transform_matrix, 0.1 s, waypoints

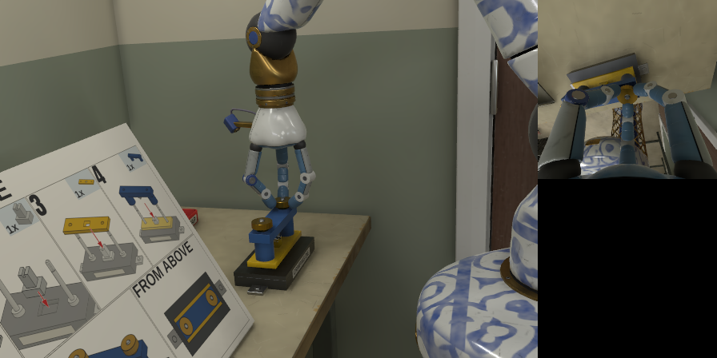R 461 -172 96, 0 0 -100, -72 -69 0, 22, tips 0 -19 145, 17 8 145, -16 10 146. Base. Camera 153 714 408, 33 -90 -29, -94 -33 -7
matrix: 0.692 -0.722 0.000 0.461 -0.722 -0.692 0.002 -0.172 -0.002 -0.001 -1.000 0.096; gripper: 0.022; thumb: 0.000 -0.019 0.145; index: 0.017 0.008 0.145; middle: -0.016 0.010 0.146
base: 0.000 0.000 0.000

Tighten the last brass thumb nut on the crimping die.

matrix: 0.688 -0.726 -0.001 0.461 -0.726 -0.688 0.003 -0.171 -0.003 -0.002 -1.000 0.096; gripper: 0.008; thumb: 0.000 -0.011 0.142; index: 0.005 0.004 0.140; middle: -0.006 0.001 0.141
base: -0.001 0.000 0.000
